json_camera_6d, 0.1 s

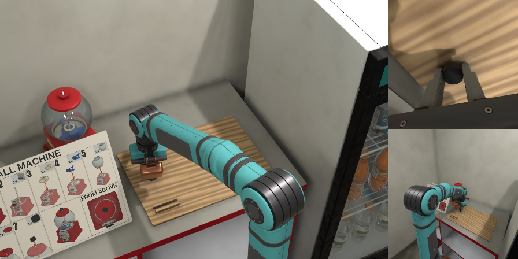R -143 142 2005, 0 74 67, 98 -12 13, 28. Base. Camera 1569, 2 -69 -72
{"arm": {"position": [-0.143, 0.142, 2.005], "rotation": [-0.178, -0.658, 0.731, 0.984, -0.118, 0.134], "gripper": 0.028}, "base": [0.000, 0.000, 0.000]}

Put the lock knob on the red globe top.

{"arm": {"position": [-0.143, 0.139, 2.003], "rotation": [-0.178, -0.659, 0.731, 0.984, -0.117, 0.134], "gripper": 0.000}, "base": [0.000, 0.000, 0.000]}
